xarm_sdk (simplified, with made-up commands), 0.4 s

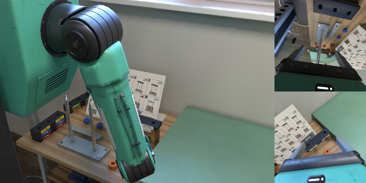R 482 -106 263, 66 -31 -68, -51 -86 -10, 110. L 389 319 255, 0 -64 -77, 100 -1 0, 110. Base. Camera -443 -647 920, 77 42 -48, 48 -88 -1
right.set_servo_cartesian([481.8, -105.6, 263.0, -171.9, -46.3, -36.5])
right.set_gripper_position(850)
left.set_servo_cartesian([389.0, 319.2, 254.9, 179.8, 39.9, 89.5])
left.set_gripper_position(850)
base.move(0.0, 0.0, 0.0)

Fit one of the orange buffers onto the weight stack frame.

right.set_servo_cartesian([471.1, -100.0, 259.4, -178.9, -45.1, -30.5])
left.set_servo_cartesian([389.0, 319.0, 255.1, 179.7, 39.8, 89.5])
